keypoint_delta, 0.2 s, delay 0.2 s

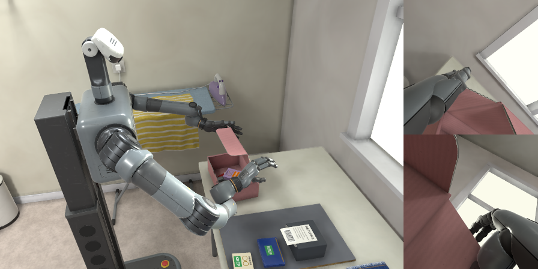R 227 821 1002, 87 37 33, 34 -93 15, 70, tips 16 3 123, 27 89 125, 6 90 125, -16 90 121. L 80 832 1306, 42 14 -90, -87 -24 -44, 29, tips 58 -103 74, 33 -143 97, 6 -154 101, -22 -144 97. Base. Camera 1034, -3 53 85, 100 5 0

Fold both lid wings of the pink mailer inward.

R498500506502496500499504497t506501501i500500500m500500500r500500500 L494507484500511502492508498t500500500i500499500m500504504r500503502 B500500500
